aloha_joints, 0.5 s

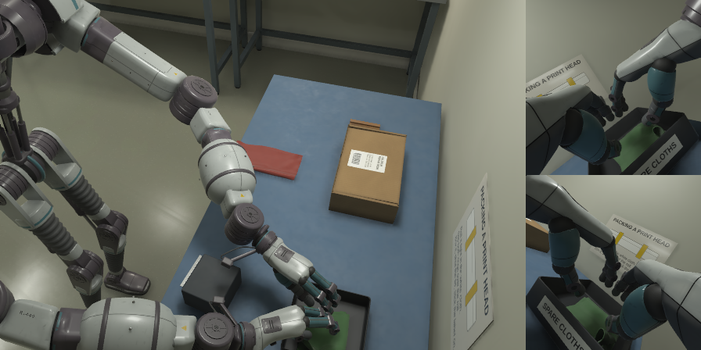R joints 70 46 -76 67 -25 6 96, 922 -286 917, 51 26 -82, 72 38 57, 44, tips 22 50 152, 30 115 155, 6 115 154. L joints 70 6 -76 63 -11 -37 76, 909 -208 923, 54 -19 -82, -78 27 -57, 44, tips 22 -51 152, 29 -115 154, 6 -115 155. Torso joints 545. Base. Camera 950 -732 1939, -20 65 -74, 96 29 0
[1.218, 0.105, -1.332, 1.105, -0.194, -0.647, 1.332, 0.37, 0.022, -0.051, 0.152, 0.029, -0.115, 0.154, 0.006, -0.115, 0.155, 1.225, 0.795, -1.331, 1.173, -0.435, 0.102, 1.672, 0.37, 0.022, 0.050, 0.152, 0.030, 0.115, 0.155, 0.006, 0.115, 0.154, 0.545, 0.000, 0.000, 0.000]

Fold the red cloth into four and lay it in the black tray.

[1.231, 0.217, -1.332, 1.289, -0.149, -0.716, 1.310, 0.37, 0.022, -0.050, 0.152, 0.029, -0.115, 0.154, 0.006, -0.115, 0.155, 1.434, 0.829, -1.625, 1.252, -0.361, -0.010, 1.803, 0.37, 0.022, 0.051, 0.152, 0.030, 0.115, 0.155, 0.006, 0.115, 0.154, 0.545, 0.000, 0.000, 0.000]
